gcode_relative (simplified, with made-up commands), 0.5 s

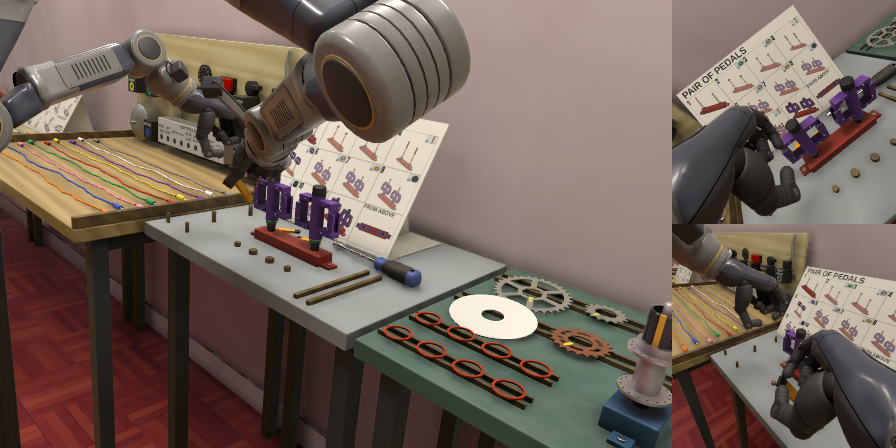R 296 -39 170, -5 62 -78, 87 41 28, 3, tips 17 34 107, 18 58 108, 7 45 63, -10 43 56, -22 42 51. L 391 91 174, 16 -19 -97, -95 25 -21, 12, tips 17 -28 106, 18 -66 107, 6 -44 74, -10 -40 66, -22 -39 60. Base. Camera -272 -741 390, 73 61 -30, 66 -74 9

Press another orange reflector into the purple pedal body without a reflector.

T1 G91 G1 X69.5 Y-38.7 Z0.2 A13.3 B10.4 C-8.6 S0.0
T2 G91 G1 X0.4 Y0.0 Z-0.2 A0.0 B0.0 C0.0 S12.4
